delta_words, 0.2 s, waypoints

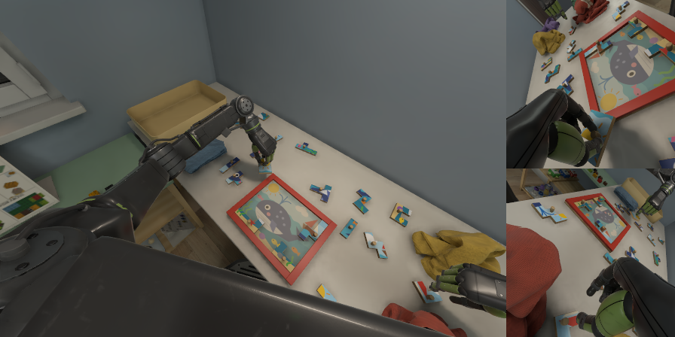R 472 516 -6, -1 100 1, -85 -1 53, 15, tips 15 26 125, 15 68 125, 7 43 74, -9 40 66, -22 39 59. L 35 524 413, 0 100 0, -78 0 62, 1, tips 16 -35 124, 16 -58 125, 6 -44 70, -10 -41 63, -21 -40 57. Base. Camera 606, 0 81 59, 100 0 0

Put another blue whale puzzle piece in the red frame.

R right 14 down 25 near 10 cw 1 close 1t500500500i500500500m500500500r500500500l500500499 L right 10 near 26 cw 17 close 1t500496499i500503499m500500500r500500500l500500500 B500500500
